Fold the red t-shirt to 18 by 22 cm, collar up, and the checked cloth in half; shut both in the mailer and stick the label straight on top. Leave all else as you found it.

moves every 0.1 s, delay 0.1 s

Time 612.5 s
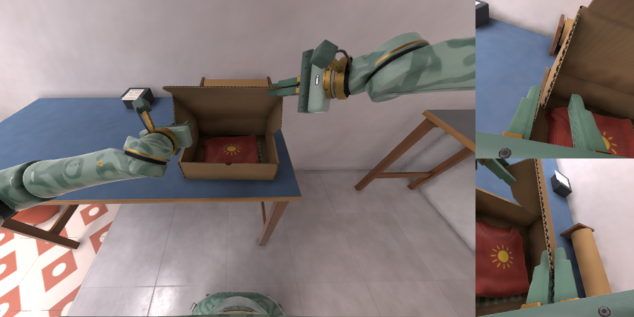C549 R521547349429541557500419559003e618507276 L458576353497536593600495506033e390565284 E500549

R501499500504500501500 L498491484499500500500
R501500500504500501500 L493492488498500500500
R501500499505500501500 L485492490495500501500e486486492
R501500499505500500500 L478493491492500501500e480479488
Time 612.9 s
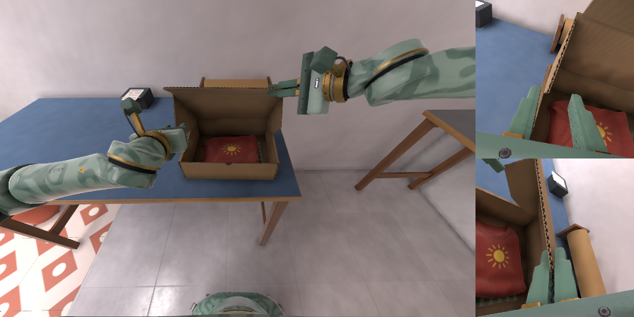C549 R521548349429539558500417555003e620512277 L457572346497538593600495506033e388564282 E500549

R500500499505500500500 L474493491489501500500
R500500499506499501500 L472493492488501500500
R500500499507499501500 L476492494487501501500
R501500499507500501500 L482491495487501501500
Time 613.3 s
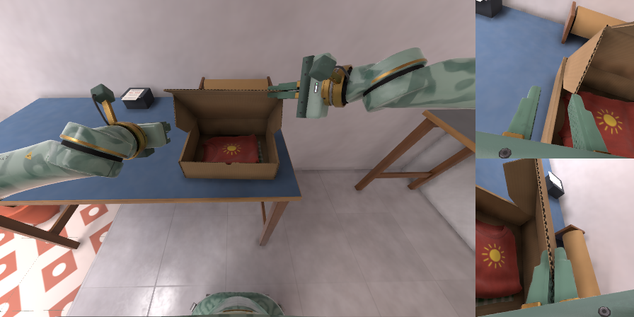C549 R521548349429536560500414551003e622517278 L447569342498550587600496505033e379555275 E500549

R501501499508500501500 L491488497488501501500
R501501499509500500500 L498485498489501501500
R501502499510500500500 L503481500489501500500
R501502499511500501500 L504477500489501500500
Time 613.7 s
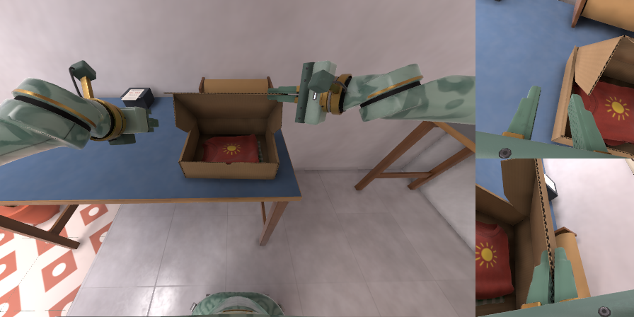C549 R521549348429530563499409542003e623524278 L442565341499564577600497504033e377548274 E500549

R501502498512500501500 L505475500489501501500
R501501498512500501500 L506475501489500501500
R501502499512500501500 L507476501489500501500
R500503498513499500500 L508478501489501500500
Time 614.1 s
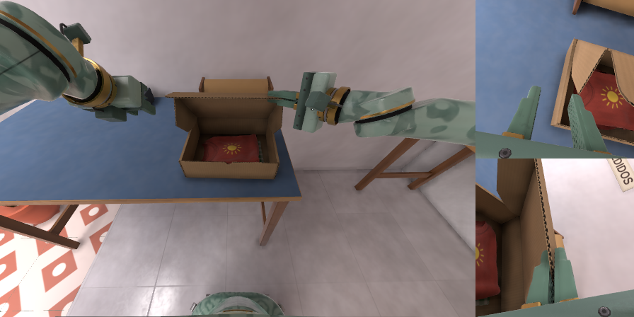C549 R521550348429521567500404529003e625533278 L444555341499575566600498503033e381539281 E500549

R500504498514500500500 L509483500490501500500
R501504499515500501500 L509487500492501500500
R501504500515500501500 L510493500493501500500
R501504500515500500500 L510498500494500500500
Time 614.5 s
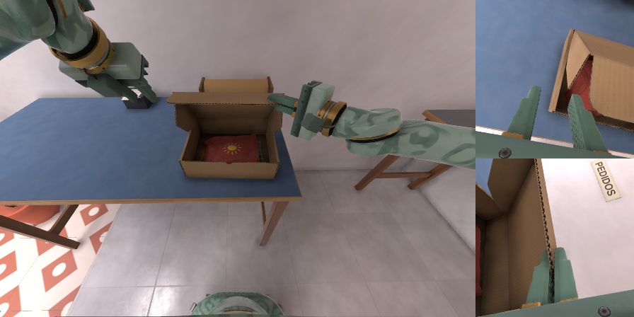C549 R521553347429509570499401512003e626544277 L448547342500584554600499502033e386530286 E500549

R500504500516500500500 L513500500494500500500
R500504500516500501500 L515501500494501500500
R500504500516500501500 L518500499494501501500
R500504500515500501500 L519500499495501501500
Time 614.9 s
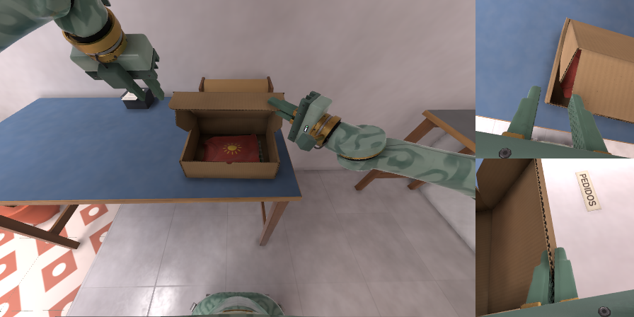C549 R521555348428494570499400491003e625556275 L453547342500589546600499501033e391527290 E500549

R500503500515500501500e492532493 L521500500495500500500
R500503500515501501500 L523500500495500499497
R500503501515501501500 L526500501495501500500
R500503501514500501500 L528500500496501500500
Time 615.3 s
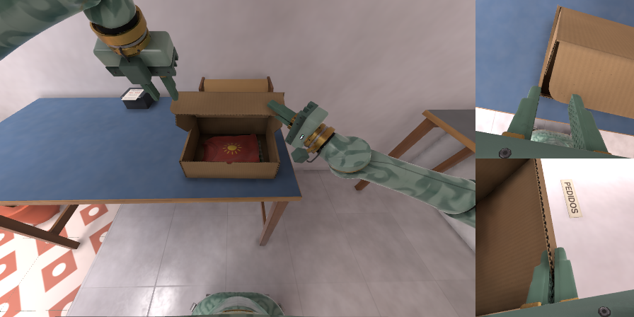C549 R521557348428481567499404472003e622569272 L462547342500592539600500501030e399523294 E500549

R501503501513500501500e479543486 L529500500496500500500e525496513
R501503502513502501500 L529500500496500500500
R500502502512502501500 L530500501497501500500
R498501500510500501500 L532500501498501500500
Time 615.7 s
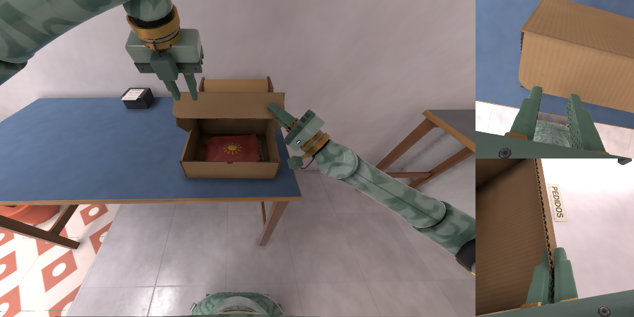C549 R522559349428470563499410456002e616583267 L474548342500594533600500500030e409520300 E500549

R499500499508499501500 L532500501498500500500
R499499499506500501500 L530500500
R500499499505500501500 L524500500499500499500
R499499499505500501500 L518500500
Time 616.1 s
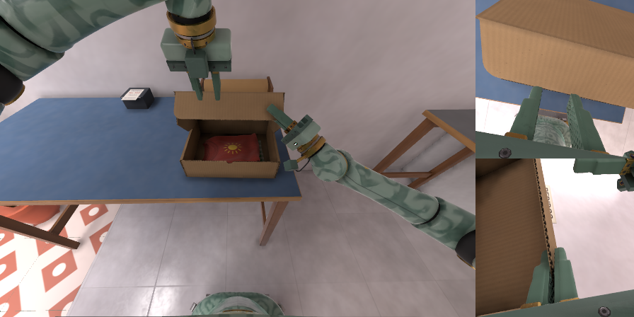C549 R522560349428463559499415447003e616580270 L487548343499595530600501500030e421517303 E500549

L510500500e510502503
Le504504502
hold
hold
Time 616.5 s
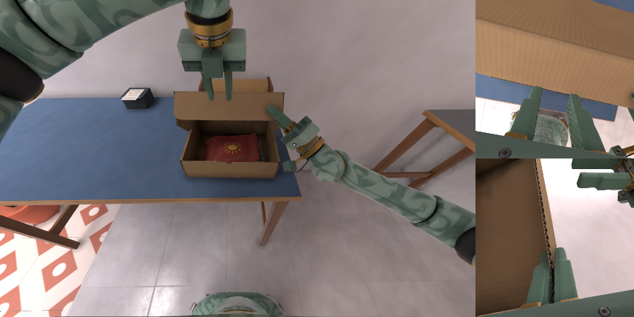C549 R521560350428462558499417444002e616580271 L492548343500596529600500500030e426518304 E500549

hold
hold
R500498498
hold
hold
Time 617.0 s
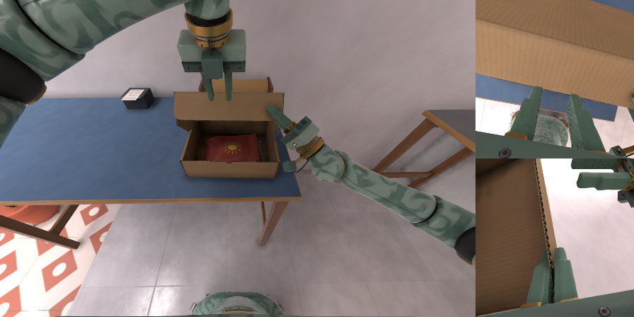C549 R521560349428461558499417444002e616580271 L492548343500596529600500500030e426518305 E500549

R500498499
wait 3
R500499498 L502501499
R500500497500500501500 L503504498
R500501496499500501500 L505508496
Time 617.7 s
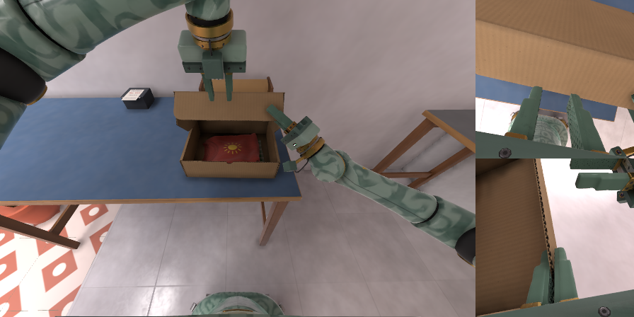C549 R521560349428461558499417444002e616580270 L492549343500596529600500500030e426518305 E500549

R500502494498500501500 L507510495
R500503492498500501500e500508493 L509511495500501500500
R500504491498500501500e500509492 L509512495
R499505491497500501500 L509513495
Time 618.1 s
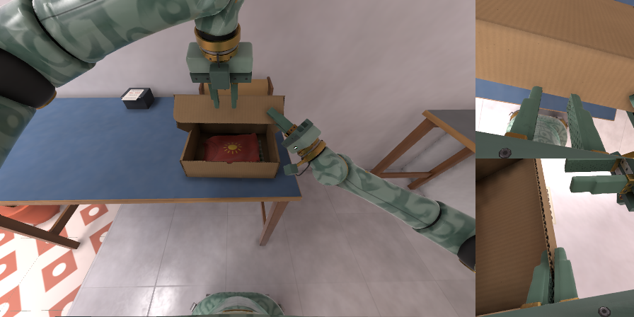C549 R521561347428464560499415447002e617581268 L495553341500596529600500499030e427520305 E500549

R500504491497500501500 L509513495
R500504490497500501500 L509513494
R500505491497500501500 L509513495
R500504493497500501500 L509512495
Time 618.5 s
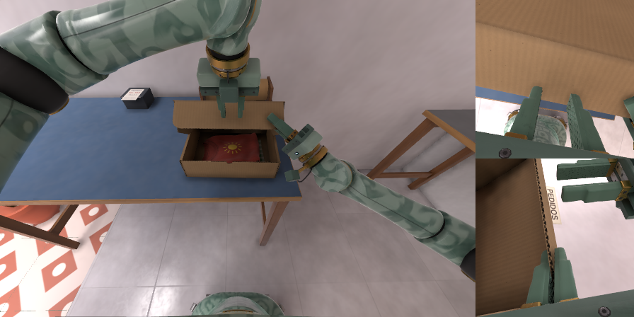C549 R521563343428467561499412452002e617584264 L499559339500596530600500499030e429523306 E500549

R499503494498500501500 L508511495
R500502495499500501500 L506508496
R500501496 L504506497
hold
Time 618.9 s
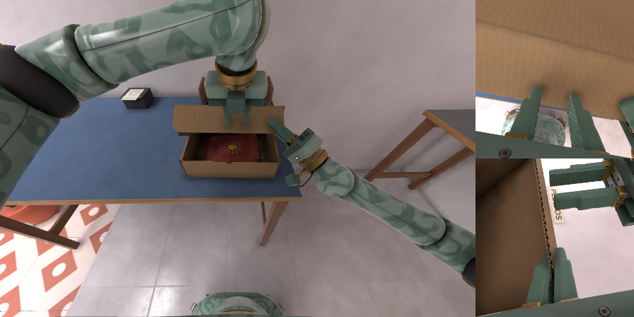C549 R522565341428469562499411454002e617586262 L502563338500596530600500499030e431525307 E500549

L501501499
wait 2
R500499499500500501500 L500500500
L500502502
L500503503
